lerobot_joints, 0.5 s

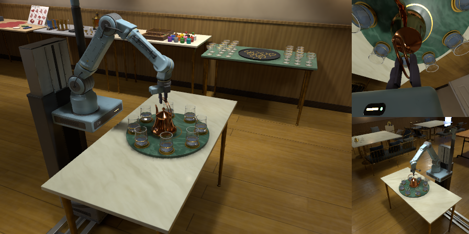R joints -5 30 -2 100 -14 59 28, 569 34 213, 1 0 -100, 65 76 1, 16. Torso joints 485. Base. Camera 1141 -1176 827, -34 81 -47, 92 39 0
{"j1.pos": -5.1, "j2.pos": 29.6, "j3.pos": -1.8, "j4.pos": 99.8, "j5.pos": -14.2, "j6.pos": 58.8, "j7.pos": 27.5, "grip.pos": 22, "t1.pos": 485.4, "forward.pos": 0.0, "left.pos": 0.0, "turn_left.pos": 0.0}

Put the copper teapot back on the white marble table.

{"j1.pos": -4.2, "j2.pos": 28.1, "j3.pos": -1.4, "j4.pos": 97.0, "j5.pos": -16.2, "j6.pos": 64.0, "j7.pos": 23.2, "grip.pos": 0, "t1.pos": 485.6, "forward.pos": 0.0, "left.pos": -0.1, "turn_left.pos": 0.0}
